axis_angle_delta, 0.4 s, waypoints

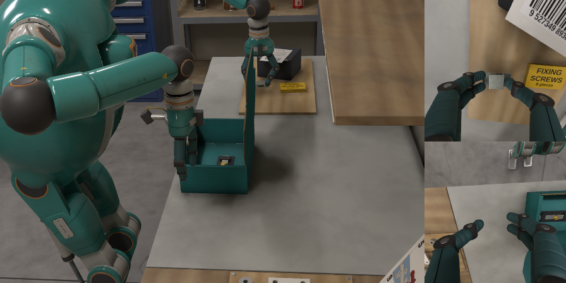R 365 -330 944, -1 0 -100, 0 100 0, 40, tips 0 -29 145, 12 28 146, -12 28 147. L 491 340 848, 0 0 -100, 99 11 0, 33, tips 0 25 145, 12 -25 147, -12 -25 147. Base. Camera 587 -1386 1602, -13 86 -49, 99 12 -6

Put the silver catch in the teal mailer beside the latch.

right position: 0.0 0.0 0.0; gripper: 3.9; thumb: 0.0 0.0 0.0; index: 0.0 0.0 0.0; middle: 0.0 0.0 0.0
left position: -3.2 -10.1 2.5; rotation: 0.02 0.22 -0.98 1.8; gripper: 1.8; thumb: 0.0 -1.6 -0.6; index: 0.0 1.3 -0.4; middle: 0.0 1.3 -0.4
